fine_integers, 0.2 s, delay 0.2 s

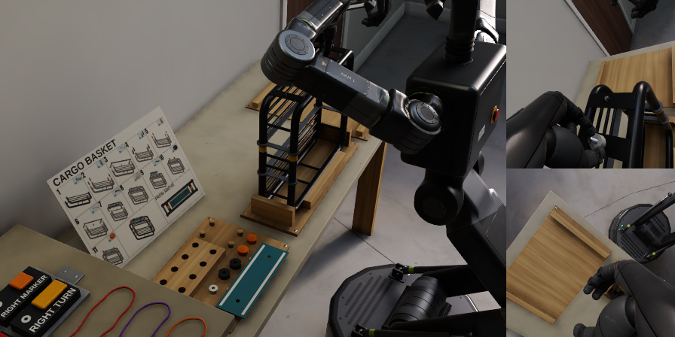R 431 -348 392, 79 8 -61, -61 -6 -79, 41, tips 15 19 124, 24 75 125, 6 75 125, -10 40 66, -21 39 60. L 405 -36 389, 1 1 -100, -71 70 1, 8, tips 16 -29 125, 16 -60 126, 6 -45 62, -10 -43 56, -22 -42 51. Base. Camera -310 1408 1180, 44 -67 -60, -83 -55 0
43087,-34816,39163,-17441,15807,-7720,4146,1510,1852,12420,2382,7472,12523,580,7524,12509,-962,4047,6585,-2135,3866,5972,40457,-3650,38943,-12061,28885,172,814,1615,-2946,12465,1619,-5996,12580,633,-4524,6237,-1037,-4332,5551,-2209,-4193,5054,0,0,0

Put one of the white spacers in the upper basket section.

43089,-34823,39157,-17455,15811,-7729,4224,1477,1793,12463,2383,7507,12599,572,7579,12499,-967,4061,6555,-2116,3863,5973,40456,-3640,38933,-12057,28889,175,1173,1616,-2658,12485,1579,-6260,12624,630,-4527,6230,-1060,-4361,5539,-2166,-4192,5045,-1,2,0
